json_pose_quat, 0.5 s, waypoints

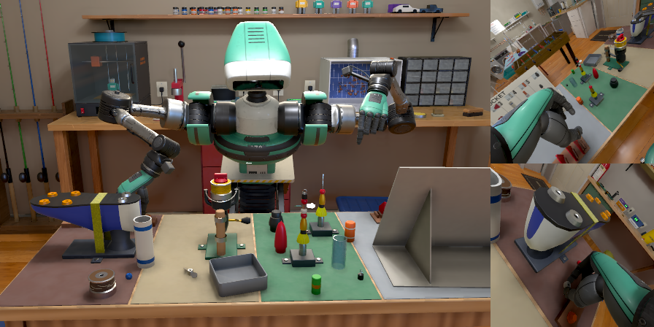R 531 -340 43, -4 -2 -100, 41 -91 0, 3, tips 15 32 124, 16 56 126, 6 45 65, -10 42 58, -22 42 52. L 398 304 245, -4 -17 -98, -96 26 0, 15, tips 16 -26 124, 15 -68 126, 7 -43 74, -10 -40 66, -21 -39 60. Base. Camera 1652 20 545, -96 -4 -29, -4 100 -1
{"right": {"position": [0.531, -0.340, 0.043], "rotation": [0.006, 0.977, 0.210, -0.023], "gripper": 0.003, "thumb": [0.015, 0.032, 0.124], "index": [0.016, 0.056, 0.126], "middle": [0.006, 0.045, 0.065], "ring": [-0.010, 0.042, 0.058], "little": [-0.022, 0.042, 0.052]}, "left": {"position": [0.398, 0.304, 0.245], "rotation": [0.068, 0.604, -0.792, 0.054], "gripper": 0.015, "thumb": [0.016, -0.026, 0.124], "index": [0.015, -0.068, 0.126], "middle": [0.007, -0.043, 0.074], "ring": [-0.010, -0.040, 0.066], "little": [-0.021, -0.039, 0.060]}, "base": [0.000, 0.000, 0.000]}

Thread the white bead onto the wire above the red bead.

{"right": {"position": [0.509, -0.256, 0.115], "rotation": [0.011, 0.947, 0.321, -0.024], "gripper": 0.000, "thumb": [0.016, 0.040, 0.123], "index": [0.018, 0.049, 0.123], "middle": [0.006, 0.044, 0.065]}, "left": {"thumb": [0.016, -0.027, 0.124], "index": [0.015, -0.068, 0.125], "little": [-0.022, -0.039, 0.059]}}
